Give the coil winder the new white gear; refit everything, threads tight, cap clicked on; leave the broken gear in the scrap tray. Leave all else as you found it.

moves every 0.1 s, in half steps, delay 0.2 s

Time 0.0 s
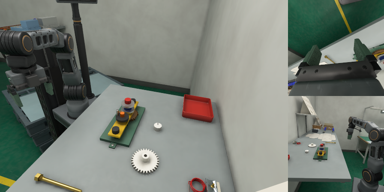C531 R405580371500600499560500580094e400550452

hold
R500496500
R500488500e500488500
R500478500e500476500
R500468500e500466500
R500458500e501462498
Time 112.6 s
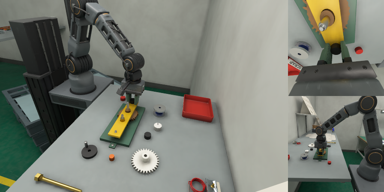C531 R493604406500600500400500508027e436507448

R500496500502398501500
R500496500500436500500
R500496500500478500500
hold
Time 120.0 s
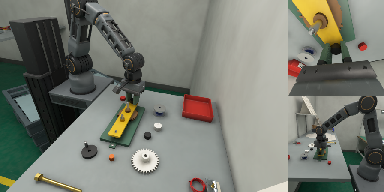C531 R493603406500600500404500529027e436507448

R500496500502392501500
R500496500502398501500
R500496500502436501500
R500496500500478500500
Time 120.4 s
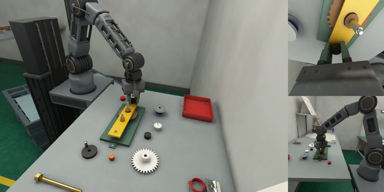C531 R493603406500600500414500449027e436507448

hold
hold
R500496500500500500510
R500496500500500500507
hold
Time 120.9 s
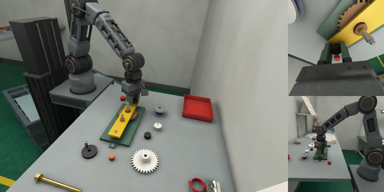C531 R493603406500600500425500434027e436507448

hold
hold
hold
R500500500500524500500
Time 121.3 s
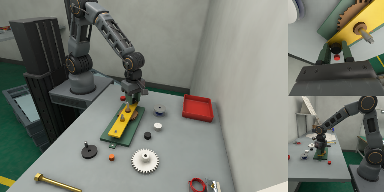C531 R493603406500600500425500434034e436507448

R500500500500568500500
R500500500499600502500
R500502500499608502500
R500502500500610500500
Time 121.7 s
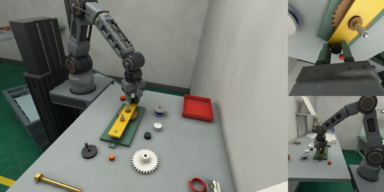C531 R493603406500600500404500473034e436507448

R500500500498610499500
R500500500498610499500
R500500500500610500500
R500500500500608500500
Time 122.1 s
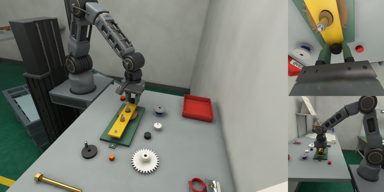C531 R493603406500600500415500553034e436507448

R500500500500610500500
R500500500500610500500
R500500500500608500500
R500500500499610502500
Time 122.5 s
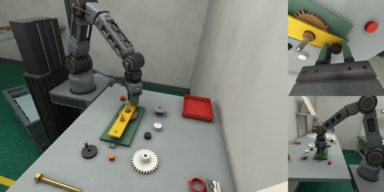C531 R493603406500600500483500598034e436507448

R500500500499610502500
R500500500500608500500
R500500500498608499500
R500500500498610499500
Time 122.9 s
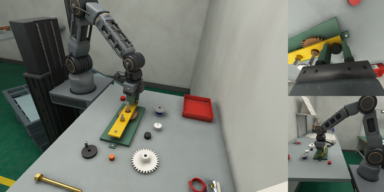C531 R493603406500600500561500579034e436507448

R500500500500610500500
R500500500500610500500
R500500500500608500500
R500500500500608500500
